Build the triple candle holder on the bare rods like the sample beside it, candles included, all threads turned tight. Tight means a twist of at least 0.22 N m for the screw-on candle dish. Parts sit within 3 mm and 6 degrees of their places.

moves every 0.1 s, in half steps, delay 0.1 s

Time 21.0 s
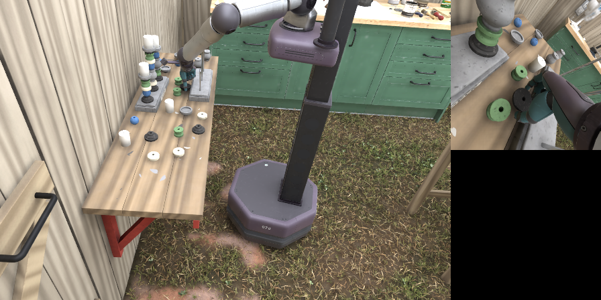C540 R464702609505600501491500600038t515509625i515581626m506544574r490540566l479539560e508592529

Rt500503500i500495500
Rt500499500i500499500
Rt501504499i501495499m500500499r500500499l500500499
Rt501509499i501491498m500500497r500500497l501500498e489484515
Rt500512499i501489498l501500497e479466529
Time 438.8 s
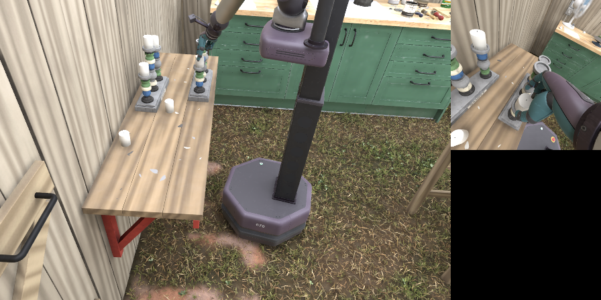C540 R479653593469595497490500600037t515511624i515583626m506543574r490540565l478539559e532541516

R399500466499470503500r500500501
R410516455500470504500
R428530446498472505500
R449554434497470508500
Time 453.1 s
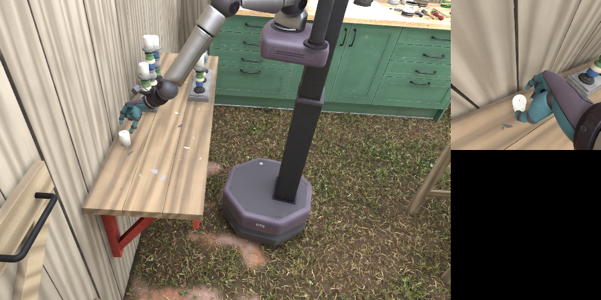C540 R417688497462585464432500573038t515511624i515583626m506543574r490541566l479539559e507576523

R497518499
R495532498
R494538496t500505500i500496500
R495538498
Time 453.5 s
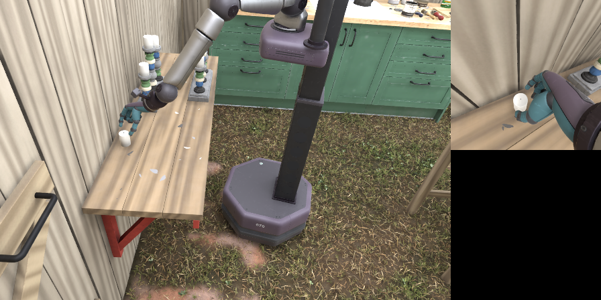C540 R416692496462585464432500573037t515511624i515582626m506543574r490541566l479539559e506582524

R497530497t500505500i500496500
R499518498t500504500i500495500
Rt500503500i500495500
Rt500503500i500494500
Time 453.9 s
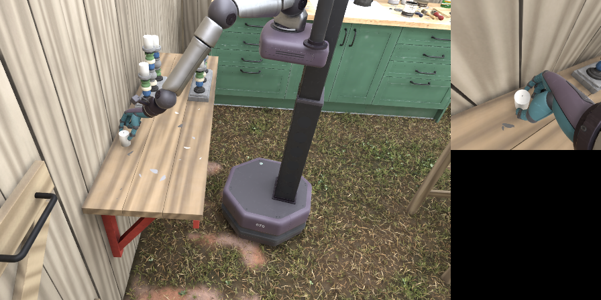C540 R416697496462585464432500573029t515516624i515577626m506543574r490541566l479539559e505586524

Rt500504500i500494500
Rt500504500i500494500
Rt500504500i500494500
R503496503t500501500i500497499
R507484508t500506499i500493498m500500499r500500498l500500499
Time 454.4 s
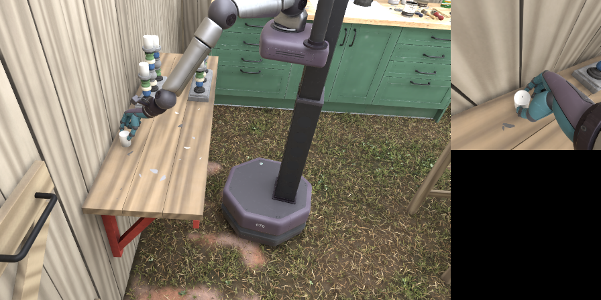C540 R416697496462585464432500573023t515519625i515571626m506543574r490541566l479539559e505587524

R511470517t500511498i501489497m500500497r500500497l501500497e512466487
R524452540498498501500t501512498e523438476
R538446567500496500500t501513498i502488498m500500497r500500497e535422469
R552442591500494500500m500500497r500500497l501500498e548418463
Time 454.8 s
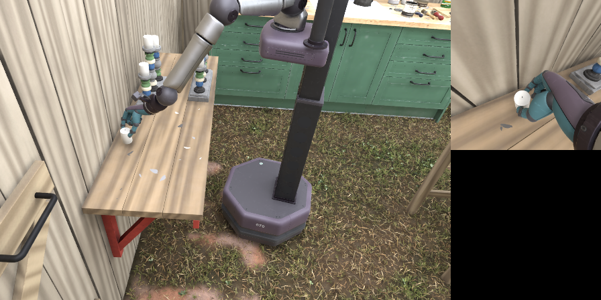C540 R418692499462585463431500572022t515520624i515570625m507543571r490541563l479539557e509578521

R557442605m500500497l500500498e544424470
R562440611500496500500i501488497m500500497r500500497l500500498e520414503
R562438613500496500500m500500497l500500498
R562436613500494500500m500500497r500500497l500501498
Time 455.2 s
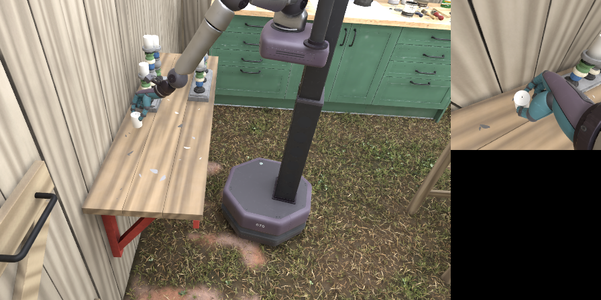C540 R427682517463585463429500570021t515520625i515570626m507543567r490540560l479539554e513562520

R563434609500494500500
R563432604500492500500t501512498m500501497r500501498l500501498
R563432604500492500500
R562432607500492500500
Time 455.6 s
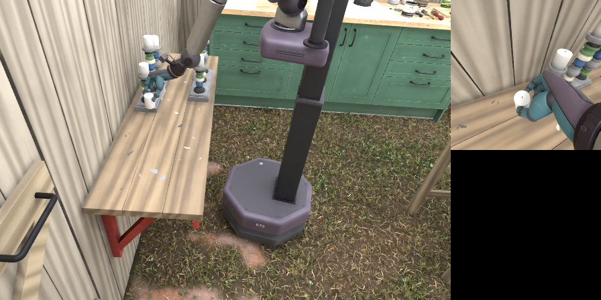C540 R438671535464585462426499568022t515520625i515570625m507544564r491541558l479540552e509544537

R561434609m500501499r499501499l500501499
R563436609497494499500
R563438609497494499500
R563438609500492500500r500501499e524434602
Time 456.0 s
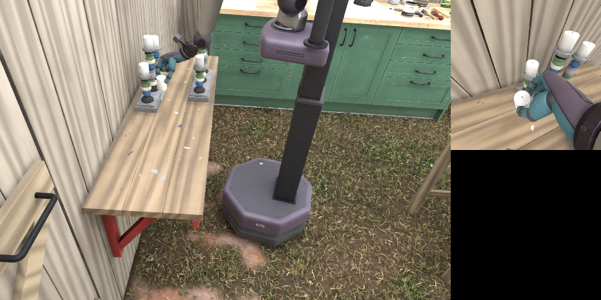C540 R447661552465585460424500565022t515520625i515570625m507545563r490542557l478541551e509534550

R561436609500492500500e534438596
R563436609500492500500
R564436611500494500500
R564436611500494500500
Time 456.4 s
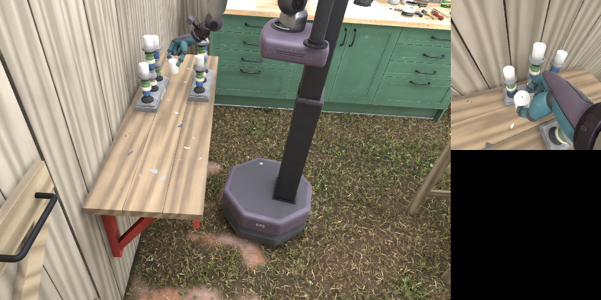C540 R459649573468585458421500562022t515520625i515570625m507545563r490543556l478542551e516520572

R561436609500494500500
R561436609500494500500
R563436609500492500500
R564440611500492500500
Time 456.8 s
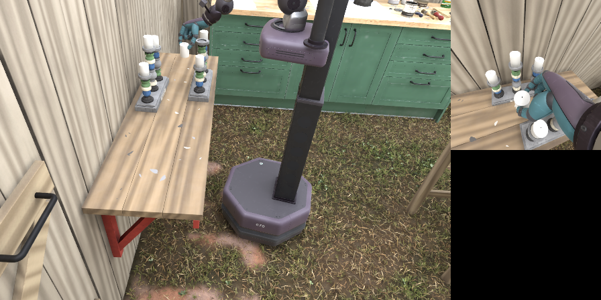C540 R467639589469585458419500559022t515520625i515570625m507545563r490543556l478542551e526512584

R565446614500492500500e583468554
R566460616500494500500e560482546
R568474617500494500500
R564492606499494498500
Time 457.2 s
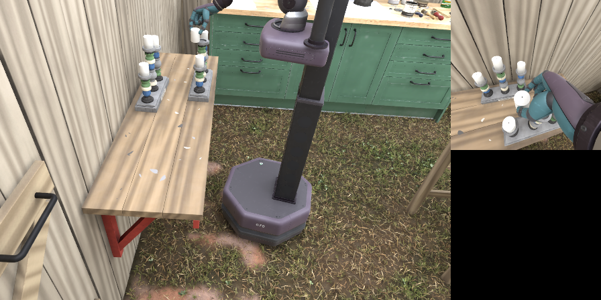C540 R480629611470585456417500556022t515520625i515570625m507545563r490543556l478542551e542506597

R556506592499494498500
R539514564
R526516539500496500500
hold
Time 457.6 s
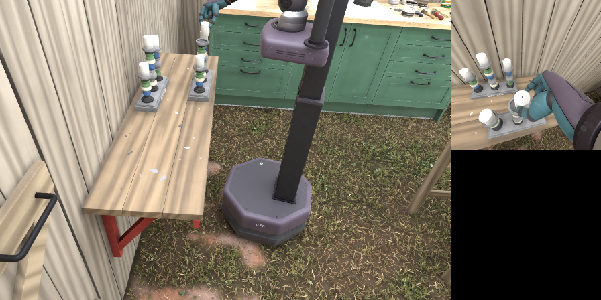C540 R488630625472585455416500554022t515520625i515570625m507545563r490543556l478542551e542508603

R507504506
R503500501
hold
hold
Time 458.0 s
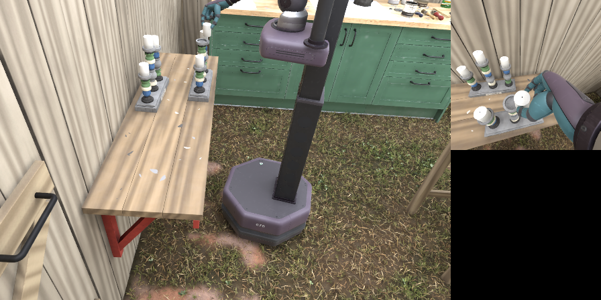C540 R489631628472585455415500553022t515520625i515570625m507545563r490543556l478542551e541509606

hold
hold
R501500497
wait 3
R492500484
R480500471
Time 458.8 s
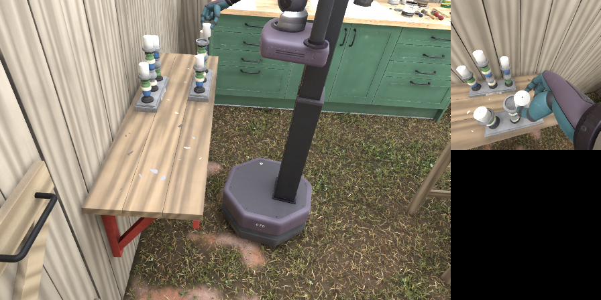C540 R489632627472585455415500553022t515520625i515570625m507545563r490543556l478542551e541509606

R474504461
R476506464
R482510475
R490512485
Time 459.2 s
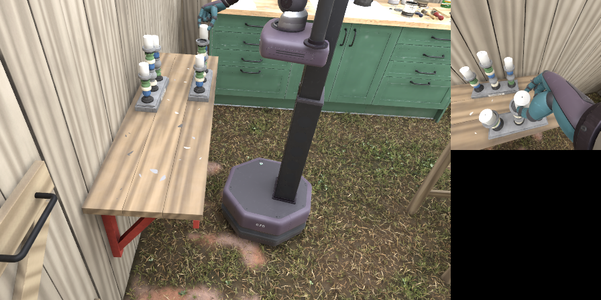C540 R485633621472585455415500553022t515520625i515570625m507545563r490543556l478542551e539509604

R497516493
R501518497
R502516499
R503510501t500509498i501492498
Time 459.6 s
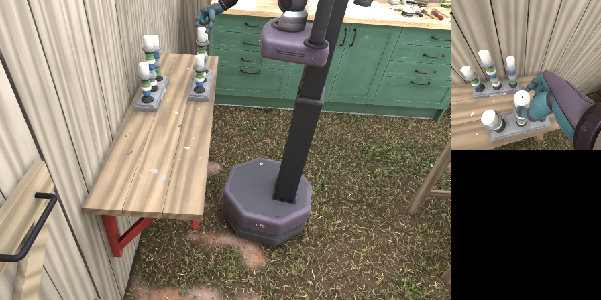C540 R483635620472585455415500553022t515520625i515570625m507545563r490543556l478542551e536511605

R503506501t500503500i500497500
R503504501t500499500i500501500
Rt500497500i500503500
Rt500495500i500505500
